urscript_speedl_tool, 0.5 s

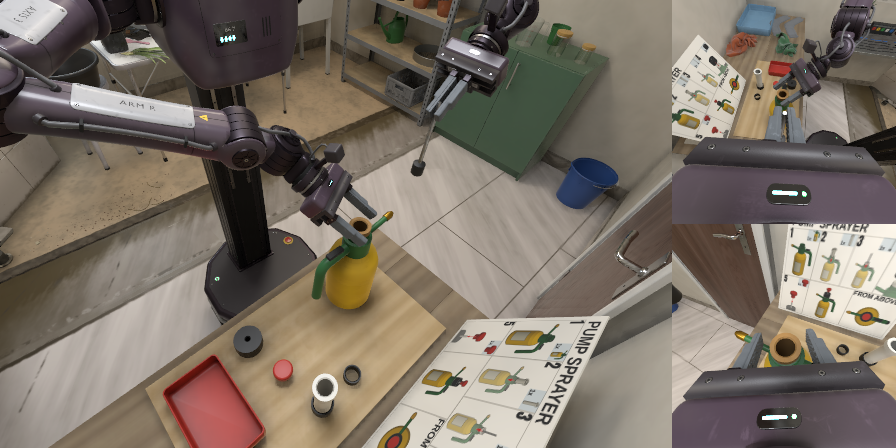R 87 472 404, 77 57 -27, -33 0 -95, 62. L 197 298 526, -57 57 -59, -72 0 70, 7. Base. Camera 729, 5 76 65, 100 -7 0

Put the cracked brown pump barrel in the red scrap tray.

speedl(in_tool([-0.001, 0.001, 0.001, 0.00, 0.00, 0.00]), a=5) # right
rq_move(189) # right
speedl(in_tool([0.000, 0.000, 0.001, 0.00, 0.00, 0.00]), a=5) # left
rq_move(255) # left
set_base([0.000, 0.000, 0.000])
